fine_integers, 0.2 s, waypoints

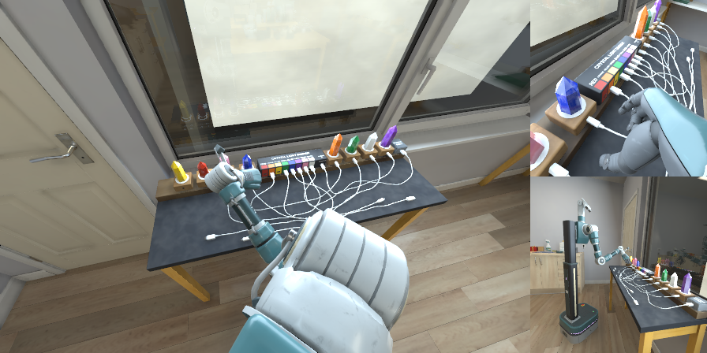R 421 -454 107, 37 -25 -89, -59 -80 -2, 46, tips 15 6 125, 15 90 126, 6 44 74, -10 40 66, -21 39 59. Base. Head -58 48. Camera 95 -71 694, 36 -56 -75, -84 -54 0
42112,-45394,10680,27926,-9260,6676,4631,1513,562,12456,1500,9025,12597,631,4362,7404,-989,4039,6611,-2150,3912,5920,0,0,0,-10050,8385

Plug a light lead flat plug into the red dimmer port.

42136,-41877,10841,28949,-6904,7363,3221,1506,1798,12460,1494,8110,12594,631,4361,7389,-992,4044,6627,-2126,3913,5921,0,-14,0,-10042,8385
